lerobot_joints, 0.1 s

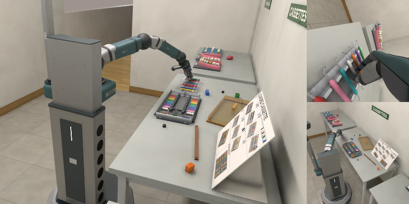R joints 31 68 50 21 -45, 734 -414 27, -3 -48 -88, 100 7 -7, 0, tips 15 37 124, 16 57 126, 7 44 65. Torso joints 616. Base. Camera -1098 -753 656, 86 30 -41, 35 -93 7
{"j1.pos": 30.6, "j2.pos": 67.5, "j3.pos": 49.6, "j4.pos": 21.0, "j5.pos": -44.9, "grip.pos": 0, "thumb_x.pos": 14.8, "thumb_y.pos": 37.2, "thumb_z.pos": 124.3, "index_x.pos": 15.8, "index_y.pos": 57.1, "index_z.pos": 125.8, "middle_x.pos": 6.8, "middle_y.pos": 43.8, "middle_z.pos": 64.9, "t1.pos": 615.7, "forward.pos": 0.0, "left.pos": 0.0, "turn_left.pos": 0.0}

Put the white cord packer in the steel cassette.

{"j1.pos": 30.6, "j2.pos": 67.2, "j3.pos": 49.7, "j4.pos": 21.2, "j5.pos": -44.9, "grip.pos": 0, "thumb_x.pos": 15.7, "thumb_y.pos": 45.1, "thumb_z.pos": 122.1, "index_x.pos": 16.7, "index_y.pos": 48.8, "index_z.pos": 123.2, "middle_x.pos": 6.8, "middle_y.pos": 43.7, "middle_z.pos": 63.5, "t1.pos": 615.7, "forward.pos": 0.1, "left.pos": 0.0, "turn_left.pos": 0.0}
